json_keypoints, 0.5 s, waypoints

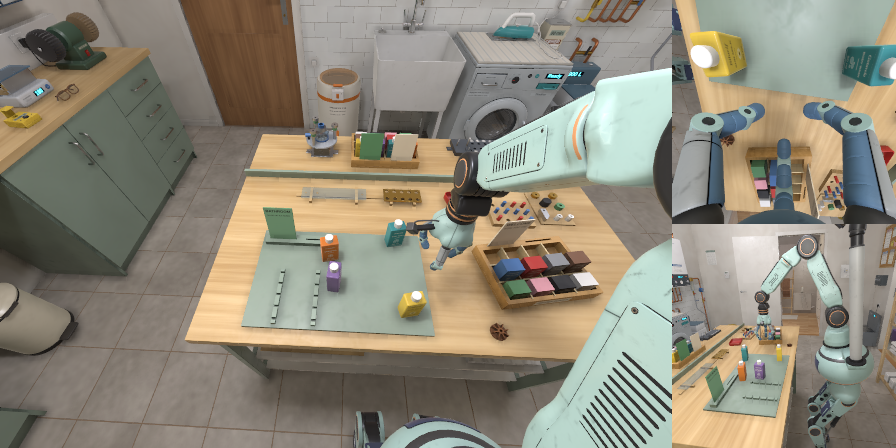R 399 -14 135, 0 0 -100, 93 -36 0, 52, tips 0 -33 146, 29 17 146, -30 17 147. Base. Camera 47 214 683, 62 3 -78, 5 -100 0
{"arm": {"points": [398.4, -14.7, 255.3, 365.2, -1.2, 135.3, 431.8, -27.1, 135.3], "thumb": [0.0, -33.4, 146.0], "index": [29.4, 16.6, 146.4], "middle": [-29.6, 17.1, 146.7]}, "base": [0.0, 0.0, 0.000]}

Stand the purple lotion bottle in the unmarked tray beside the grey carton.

{"arm": {"points": [375.1, 176.7, 261.3, 341.9, 190.5, 141.4, 408.5, 164.0, 141.3], "thumb": [0.0, -33.1, 146.0], "index": [29.4, 16.7, 146.4], "middle": [-29.5, 17.2, 146.8]}, "base": [-0.1, -0.2, 0.000]}
